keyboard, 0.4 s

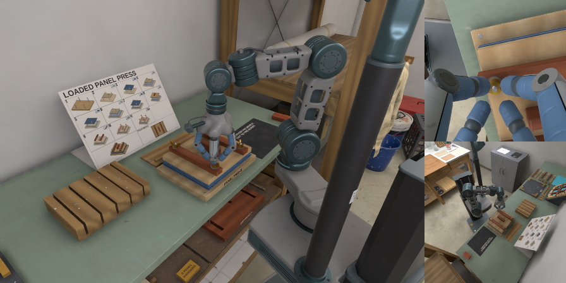R 18 535 754, 0 100 1, 10 -1 100, 22, tips 0 -21 157, 22 0 157, 0 20 157, -21 0 157. Base. Camera 666, 1 54 84, 100 -2 0

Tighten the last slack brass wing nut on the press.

> a6 r15 w31 q26 z4 thumb 0 -1 0 middle 0 1 0 ring -1 0 0
